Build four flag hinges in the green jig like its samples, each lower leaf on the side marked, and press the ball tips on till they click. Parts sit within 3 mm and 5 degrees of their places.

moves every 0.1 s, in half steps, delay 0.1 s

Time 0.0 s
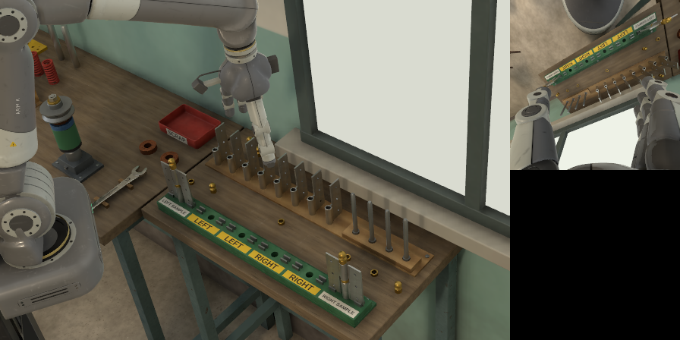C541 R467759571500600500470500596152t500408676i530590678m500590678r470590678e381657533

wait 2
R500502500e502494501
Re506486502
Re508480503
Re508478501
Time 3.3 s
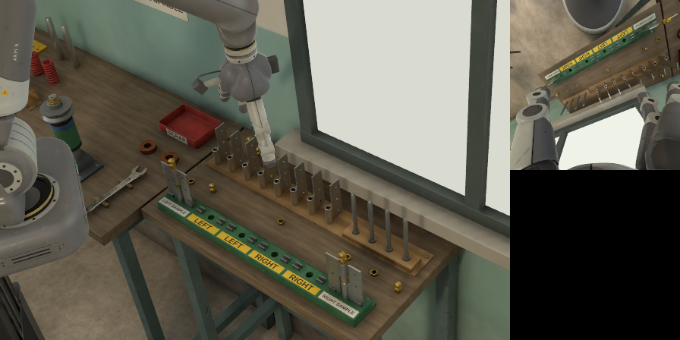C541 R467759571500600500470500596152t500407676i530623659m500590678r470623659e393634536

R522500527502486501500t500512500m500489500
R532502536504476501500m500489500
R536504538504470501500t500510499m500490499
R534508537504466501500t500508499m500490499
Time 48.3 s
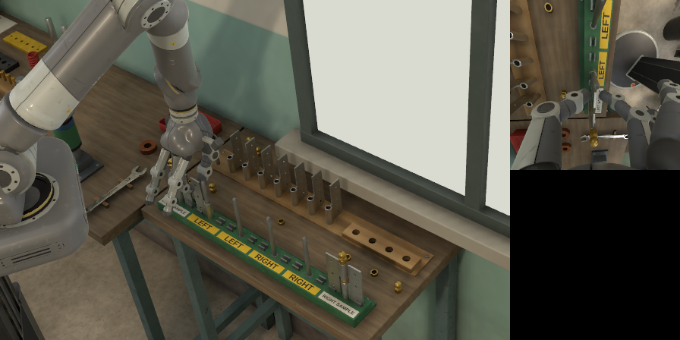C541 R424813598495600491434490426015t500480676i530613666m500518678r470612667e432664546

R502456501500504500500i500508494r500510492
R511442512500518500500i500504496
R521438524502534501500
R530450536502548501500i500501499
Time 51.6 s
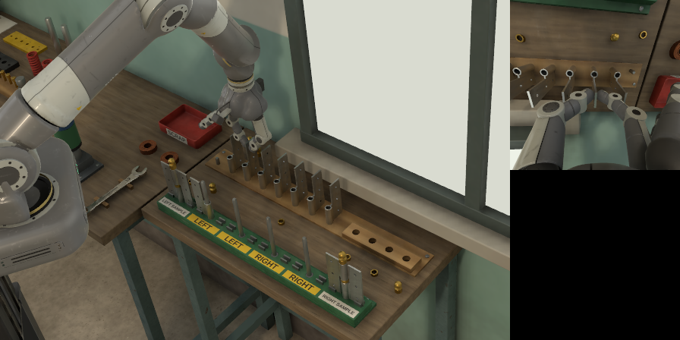C541 R454818634496600505425494566002t500487676i530625657m500512678r470624657e435678565

Rt500507497i500497502m500489495r500497502
Rt500514493i500494505m500479489r500494505
R500496500t500518490i500493506m500472484r500492506
R500478500i500492506m500473485r500492506
R500454500500498500500t500518491i500492506m500473485r500492506
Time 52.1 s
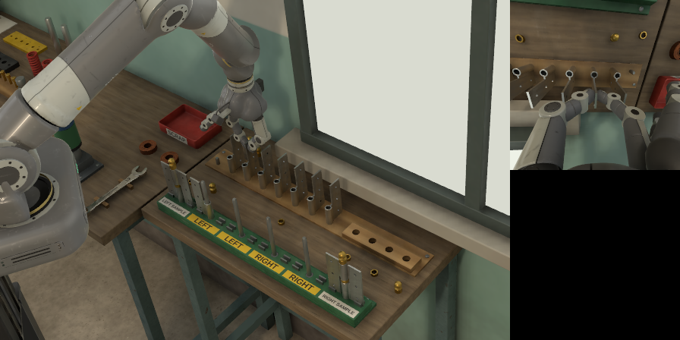C541 R454818634496600505425494566000t500489675i530620661m500510677r470619662e435678565

R501426496500488500500t500517492i500492506r500492505
R501408492500476500500i500492505r500492505
R498406487499460502500i500492505r500492505
R496412480499448502500i500492505r500492505
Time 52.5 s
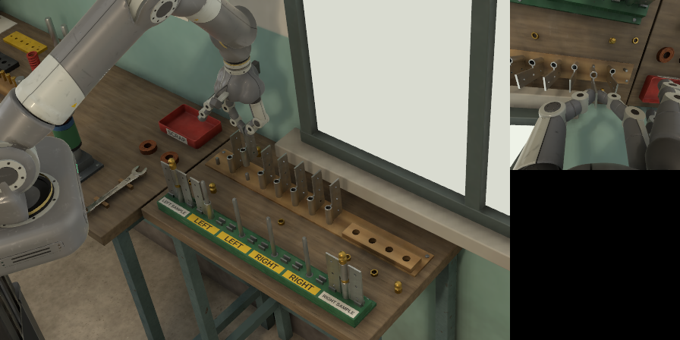C541 R454803633495600505419494559000t500489675i530610668m500510677r470609668e432669559

R494416468499442502500i500492505r500492505
R492422457499440502500i500492504r500491504
R488432443497440501500
R487442434497440503500
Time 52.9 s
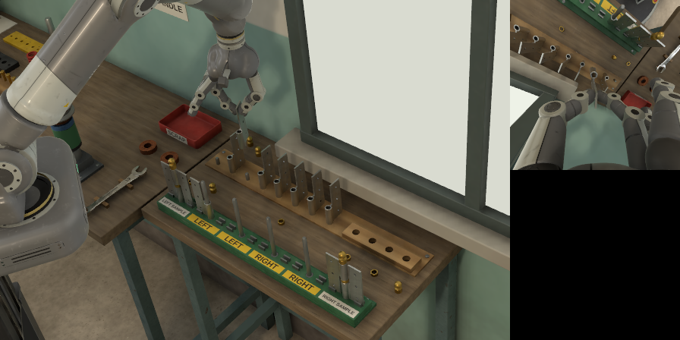C541 R452784626493600502402493519000t500489675i530600674m500510677r470599674e428659548

R486456425499442504500i500496501r500498501
R484470418499442502500
R484484412497440501500
R483494414497440503500
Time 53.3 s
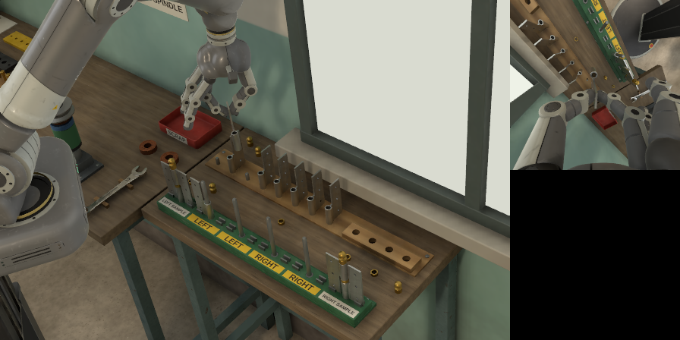C541 R449774610493600499404492474000t500489675i530595676m500510677r470595676e422651535

R483504420497444503500
R484512425497450501500
R486518430497460501500e493498453
R487522439497472501500e515516439
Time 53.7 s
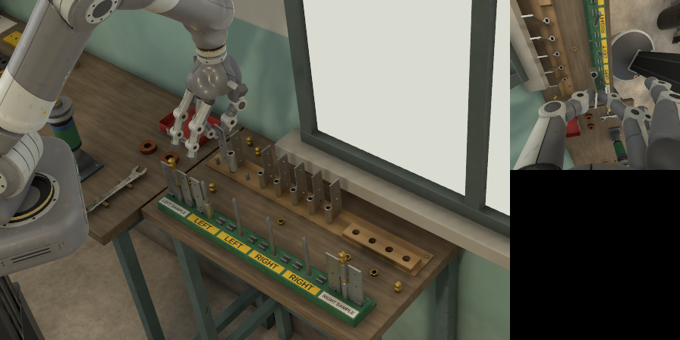C541 R445775592494600494424491436000t500489675i530594676m500510677r470594676e417646524

R492524457500484500500e521520452
R496524473500494500500
R495522490
R496518499
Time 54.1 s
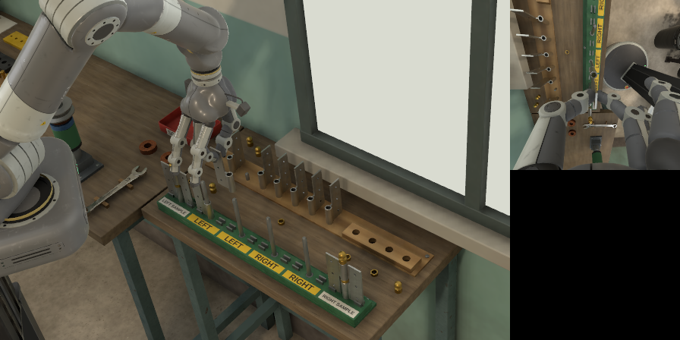C541 R443780581494600493434491425000t500489675i530594676m500510677r470594676e420649514

R500510500
hold
hold
hold
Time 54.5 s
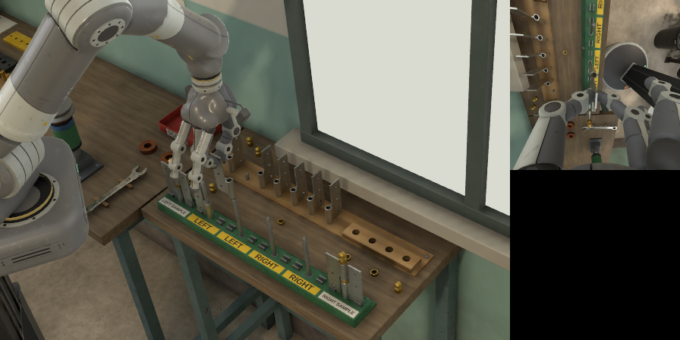C541 R443783581494600492434491425000t500489675i530594676m500510677r470594676e421650515

hold
hold
R502500501
R504506501499500502500
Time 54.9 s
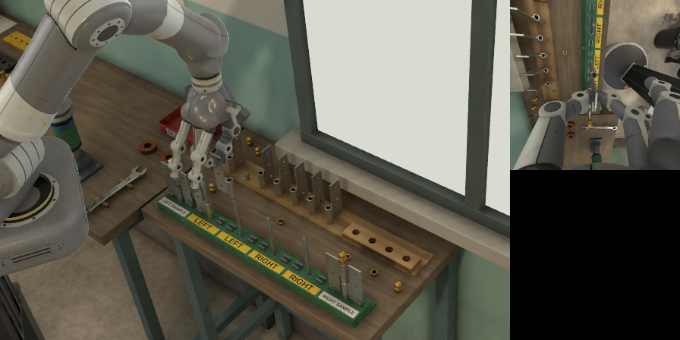C541 R443783581494600492434491426000t500489675i530594676m500510677r470594676e421650515

R504510501497502501500
R502510501
R498508499500500500500
R499508497
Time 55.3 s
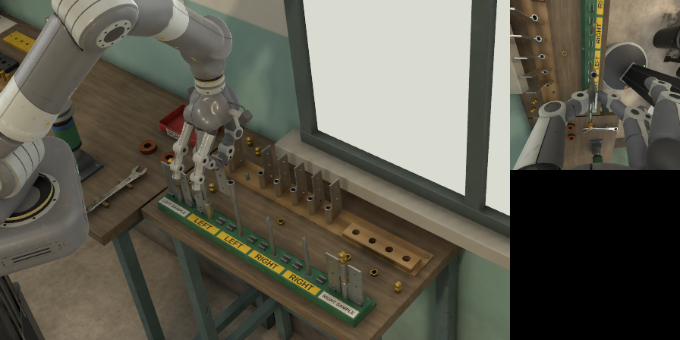C541 R444785582494599491433489426000t500489675i530594676m500510677r470594676e423652516

R501508498
R500508500
R499506502
R498502499
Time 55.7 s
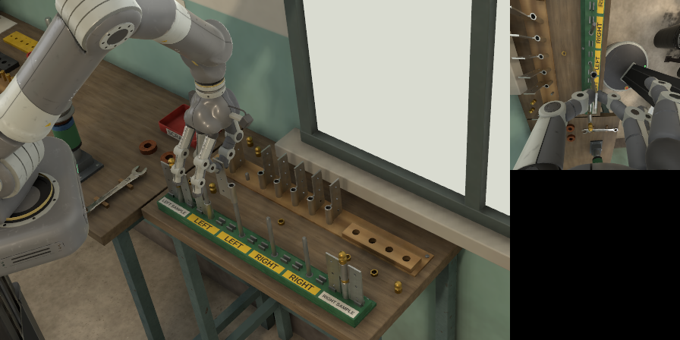C541 R444787581493599492434489426000t500489675i530594676m500510677r470594676e424653516

hold
hold
hold
R500520500
R500544500
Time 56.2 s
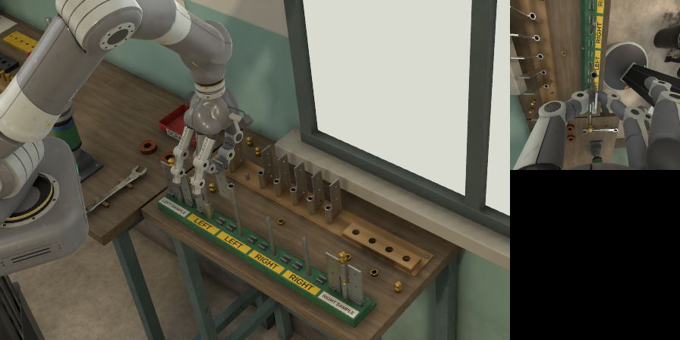C541 R443787581494599492434490426000t500489675i530594676m500510677r470594676e424653516

R502560501
R500566500
R498566499
R500560500
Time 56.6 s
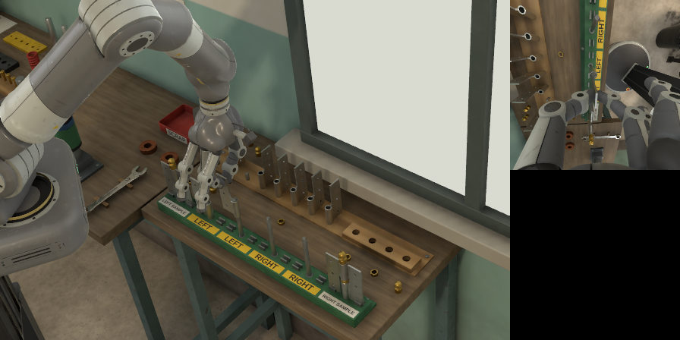C541 R444799581493599492434489426000t500489675i530594676m500510677r470594676e432660520

R500546500
R500532500
R500522500
R500514500t500513494m500479489
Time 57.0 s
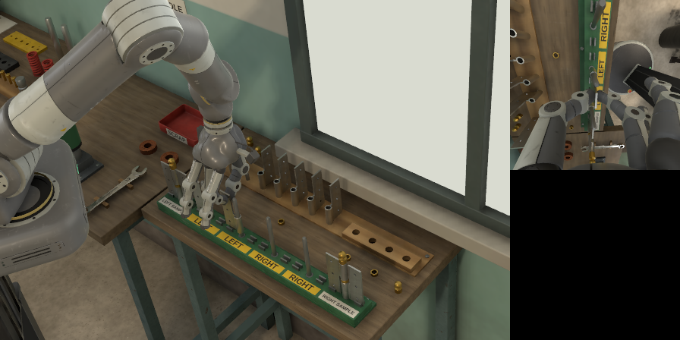C541 R444811581493599492434489426000t500489675i530594676m500510677r470594676e437666524

R500508500t500504498m500492497
R500504500t500499500m500501500
Rt500498500m500502500
Rt500497500m500503500
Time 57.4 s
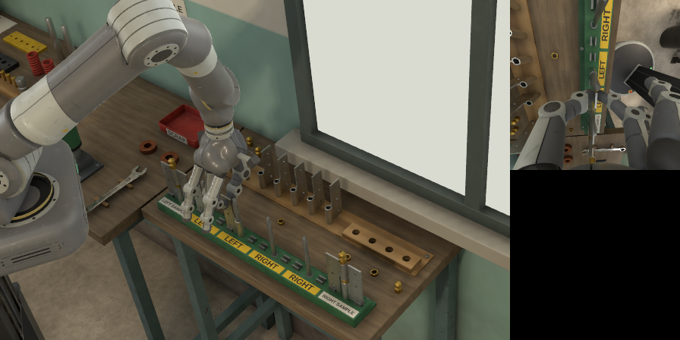C541 R443813581493599492434489426000t500488675i530594676m500511678r470594676e438668525

Rt500496500m500503500
Rt500493500i500513493m500506500r500514493
Ri500517491m500505500r500517491
Ri500522488r500517490
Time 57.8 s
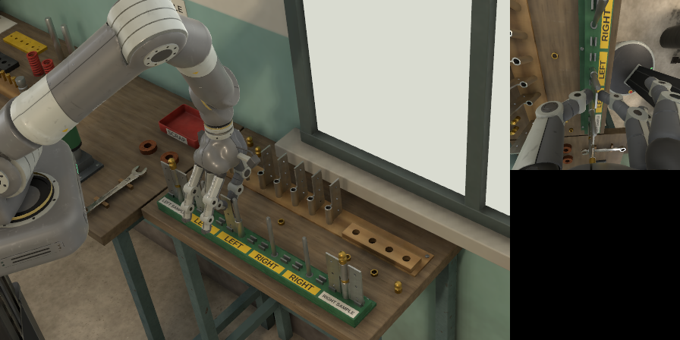C541 R444813581494599492434490426008t500484675i530596675m500515678r470597675e438668525

R500496500i500515491r500516489
R500476500i500512491r500513490e492490487
R501456503500504500500t500499500i500506494r500510492
R509442511500518500500i500505496r500506495
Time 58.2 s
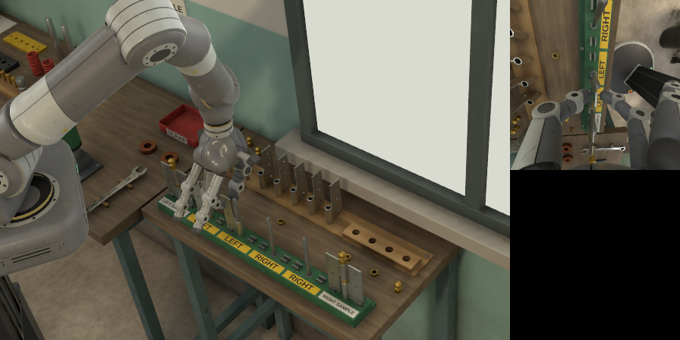C541 R444811581494599492433490426015t500480675i530618663m500518678r470619662e437667524

R519440524500534500500i500505496
R530450536500548500500
R538466543502556501500i500504496
R541478546503558499500
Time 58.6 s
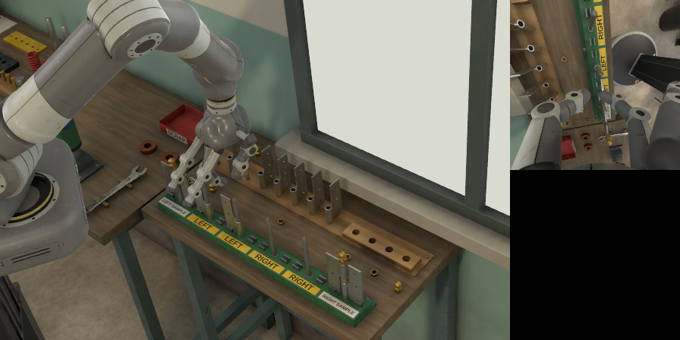C541 R448798586492600494417490444016t500480676i530622659m500518678r470625657e433661522

R541486548501560498500
R542494550501560498500
R542500550501558498500
R542504549501558498500
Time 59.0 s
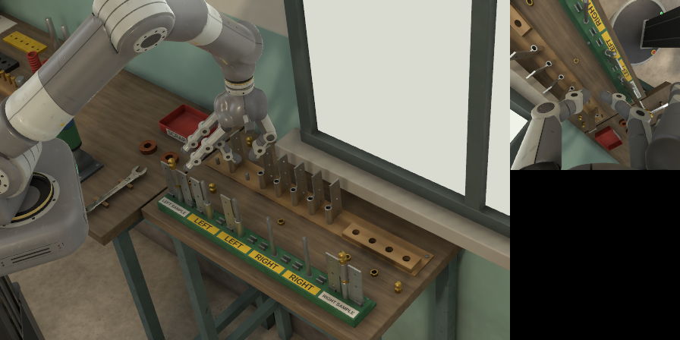C541 R457795597491600498401491488016t500479676i530624657m500518678r470625657e434663528

R542508549501558498500
R541516548501558498500e516528533
R537522545501558496500
R533530539501552496500
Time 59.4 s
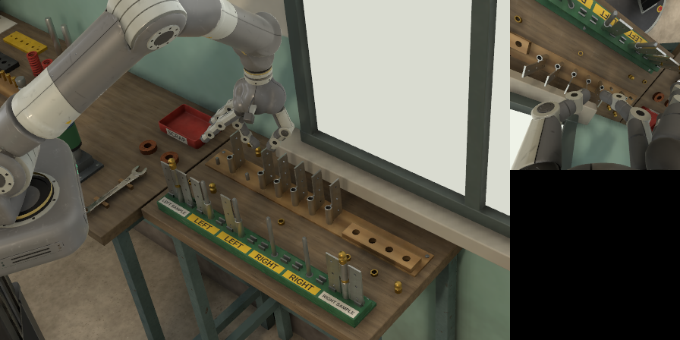C541 R466797608492600502406492533016t500479676i530625657m500518678r470625657e438668536

R527534533501544498500
R520542522501532498500
R513546513501520498500
R504536506501510498500
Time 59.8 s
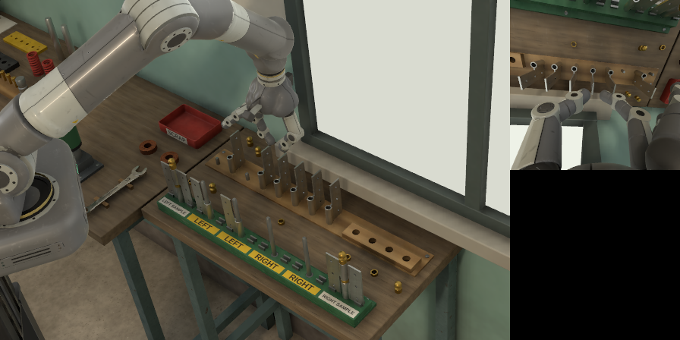C541 R473805616494600504423493563016t500479676i530625657m500518678r470625657e441675544

R500522500
R498510499
hold
hold
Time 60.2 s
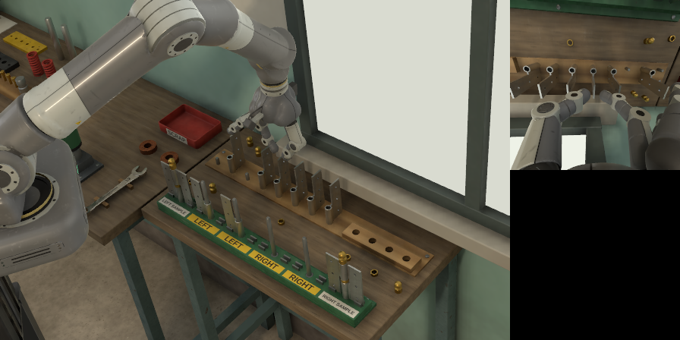C541 R473811617495600504426493567016t500479676i530625657m500518678r470625657e442678546

hold
R500512500
R500524500
R498528499
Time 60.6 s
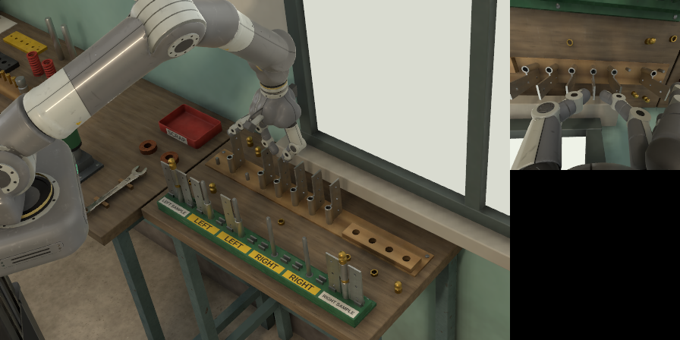C541 R473813617495600504426493567016t500479676i530625657m500518678r470625657e442679546

R500522500t500503500m500496500
R501516498t500504500
R501510498t500504500m500496500
R500506500t500504500m500495500
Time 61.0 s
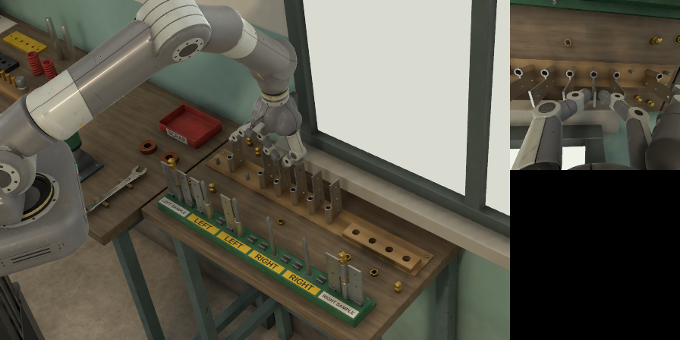C541 R473817616495600504426493567010t500482676i530625657m500515678r470625657e444682548

R500504500t500504500
Rt500504500m500495500
Rt500504500m500495500
Rt500504500m500495500
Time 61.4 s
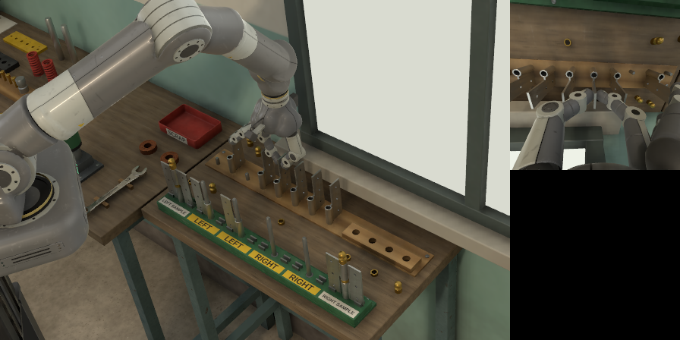C541 R473818616495600504426493567002t500486676i530625657m500511678r470625657e444682548

Rt500505498i500498502m500491496r500498502
R500496500t500512494i500493506m500481489r500493506
R500478500t500517491i500493506m500473484r500493506
R500452500500502500500i500492506r500492506
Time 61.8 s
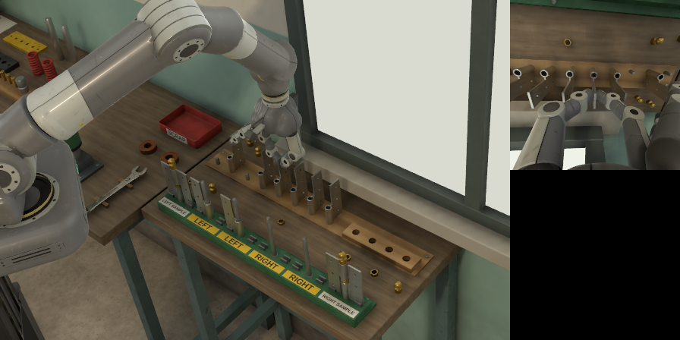C541 R473817616495600504426493567000t500488675i530621660m500509678r470621660e444682548

R499426496500510500500t500517492i500492506m500473486r500492506
R499406491500522500500i500492506r500492506
R500402483499538502500i500492505r500492505e466436469
R498408474501552503500i500492505m500473485r500492505
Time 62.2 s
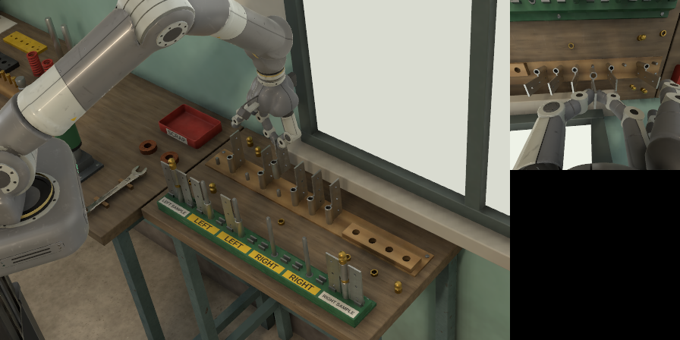C541 R473800615496600505435493575000t500488675i530611667m500509677r470612667e439672544

R500414458501558503500i500492505r500492505
R498420444499560502500i500492505r500492505
R496432431499560502500i500492504r500492504
R496446420501560503500
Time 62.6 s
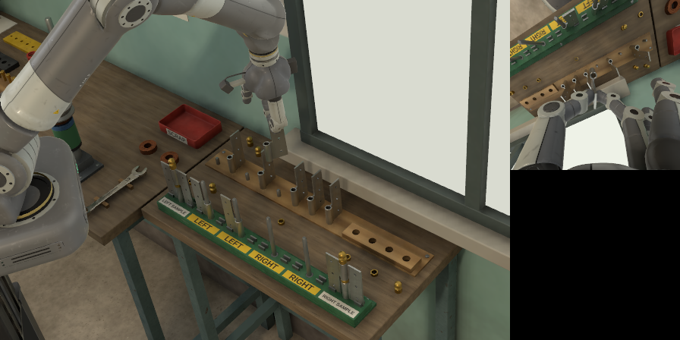C541 R473781605498600507475492596000t500488675i530602673m500509677r470602673e428656536

R497462410501560503500
R499474404501560503500i500496501r500496501
R498488402501558503500
R497498404499558502500
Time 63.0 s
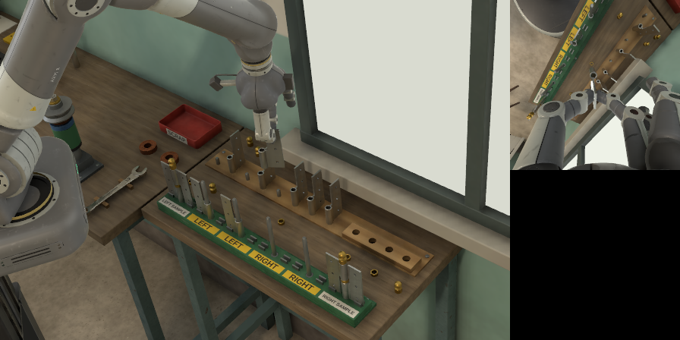C541 R472773585501600509521491597000t500488675i530595676m500509677r470595676e415645527

R498506408499556502500
R497512416500550500500
R497518423500538500500
R498520434500526500500
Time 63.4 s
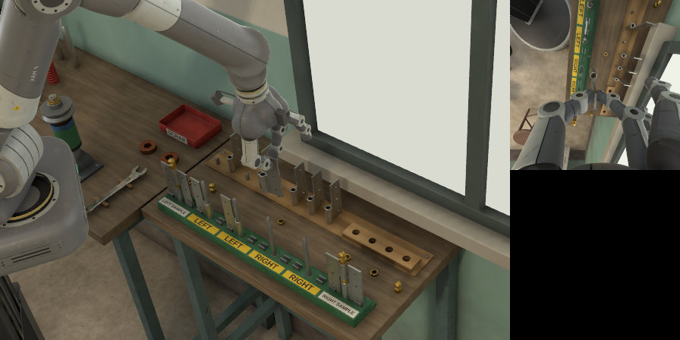C541 R472776565505599509559490580000t500488675i530594676m500509677r470594676e407640522

R499522453500516500500
R499522472
R500520487
R501518496
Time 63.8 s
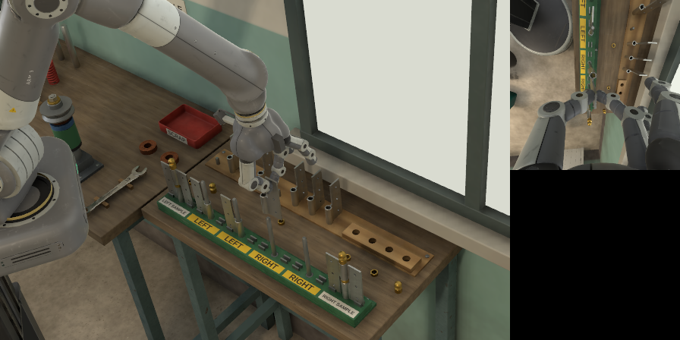C541 R471781555505599509566490574000t500488675i530594676m500509677r470594676e407640519

R500510500
hold
hold
hold
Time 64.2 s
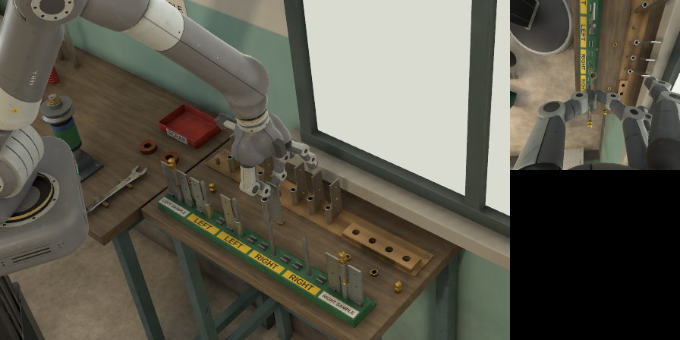C541 R472783555505599508566490574000t500488675i530594676m500509677r470594676e408641519

hold
R499502502500502500500
R497506501502502501500
R497508501503502499500
R500510500
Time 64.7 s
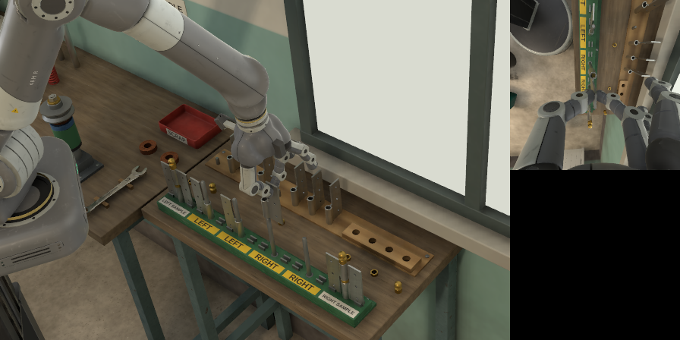C541 R471783555505599509567490574000t500488675i530594676m500509677r470594676e409641519

R500510500
R500508500
R500508500
R498508499
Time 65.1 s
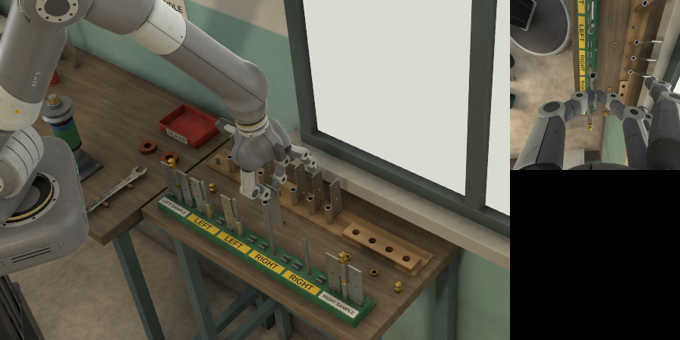C541 R471786556506599509567489573000t500488675i530594676m500509677r470594676e410642519

R500506500
R500502500
hold
hold
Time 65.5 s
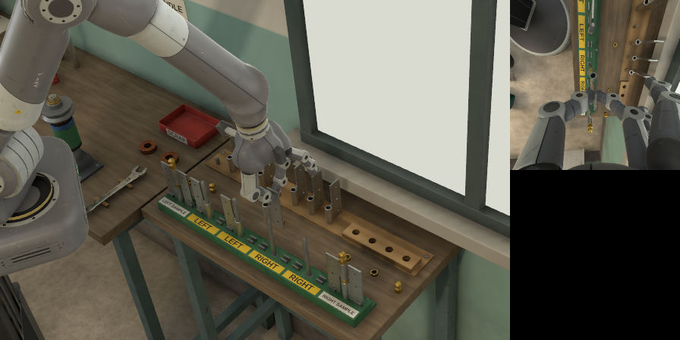C541 R471787556506599509567489573000t500488675i530594676m500509677r470594676e411642519

R500520500
R500544500
R500562500
R500568500
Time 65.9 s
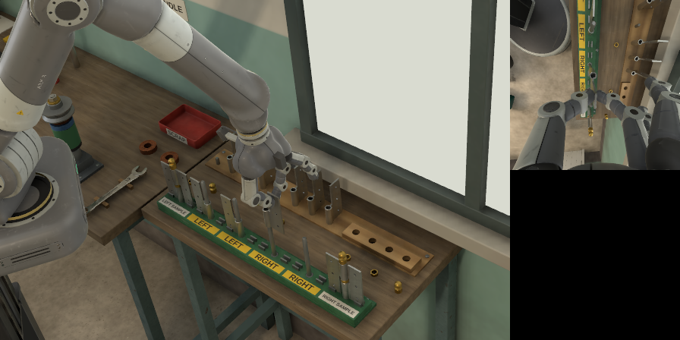C541 R471792556506599509567489573000t500488675i530594676m500509677r470594676e415645520

R500566500
R500558500
R498546499500500500500
R498532499
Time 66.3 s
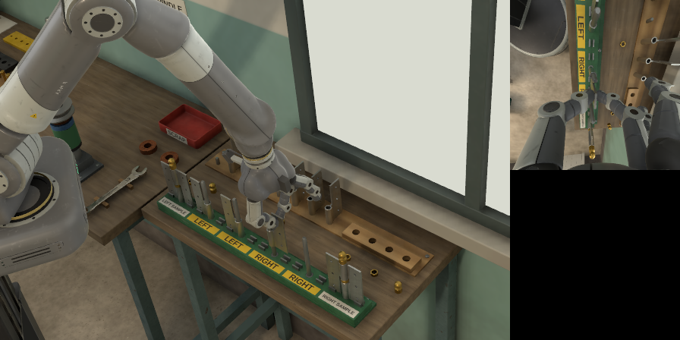C541 R471807555506599509567489573000t500488675i530594676m500509677r470594676e425653522

R500520500
R500514500t500513494m500479489
R500508500t500504498m500493497
R500504500t500499500m500501500
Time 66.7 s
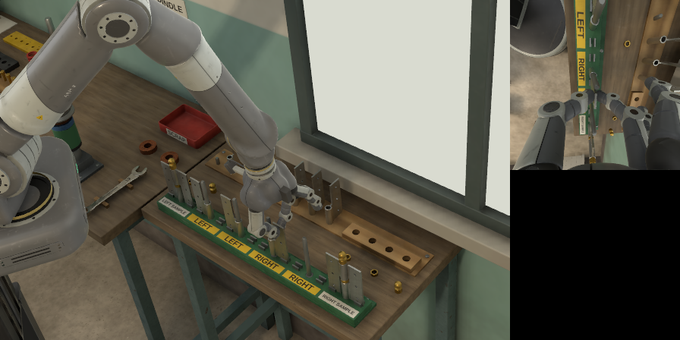C541 R471813556506599509567489573000t500488675i530594676m500509678r470594676e429656524

Rt500498500m500502500
Rt500497500m500503500
Rt500496500m500503500
Rt500493500i500513493m500507500r500514493
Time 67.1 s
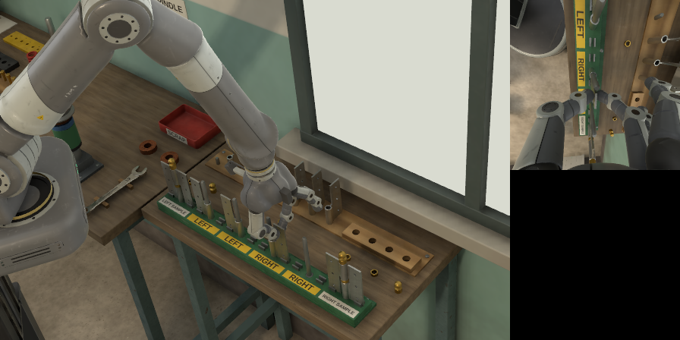C541 R471813556506599509567489573003t500486675i530594676m500512678r470594676e429657524

Rt500495500i500522488m500506500r500517491
Rr500521488
R500496500i500513492r500515490
R500478500i500511492r500512491
